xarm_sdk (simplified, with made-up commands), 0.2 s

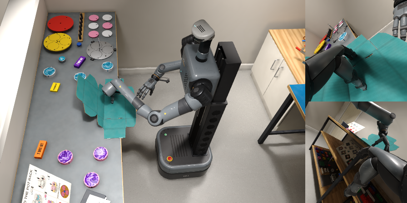R 333 -162 757, 36 36 -86, 61 60 51, 96, tips 17 -19 119, 30 112 120, 6 113 121, -19 113 118. L 580 -94 866, 2 -2 -100, -1 100 -2, 91, tips 16 8 123, 28 -100 125, 6 -99 123, -17 -100 121. Base. Camera 524 1169 2408, -11 -61 -79, -99 11 5
right.set_servo_cartesian([333.2, -161.7, 757.4, 149.3, 0.0, 134.6])
right.set_gripper_position(850)
right.move_thumb(16.9, -18.6, 118.7)
right.move_index(29.7, 111.8, 119.8)
right.move_middle(5.6, 112.6, 121.1)
right.move_ring(-18.6, 113.2, 117.8)
left.set_servo_cartesian([580.3, -93.6, 866.5, -178.8, 0.9, -179.3])
left.set_gripper_position(807)
left.move_thumb(16.2, 8.2, 123.2)
left.move_index(28.4, -99.6, 125.0)
left.move_middle(5.6, -99.2, 123.3)
left.move_ring(-17.3, -99.9, 121.1)
base.move(0.0, 0.0, 0.0)

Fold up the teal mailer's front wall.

right.set_servo_cartesian([360.4, -111.2, 752.8, 145.5, -0.3, 135.4])
right.move_thumb(16.9, -17.7, 118.9)
right.move_index(29.8, 111.1, 120.7)
right.move_middle(5.6, 112.4, 121.1)
right.move_ring(-19.1, 113.8, 117.4)
left.set_servo_cartesian([580.1, -89.7, 849.8, -179.8, 0.0, -179.4])
left.set_gripper_position(794)
left.move_thumb(16.4, 6.1, 123.7)
left.move_index(28.3, -100.2, 125.0)
left.move_middle(5.6, -99.9, 124.7)
left.move_ring(-17.2, -100.1, 121.1)
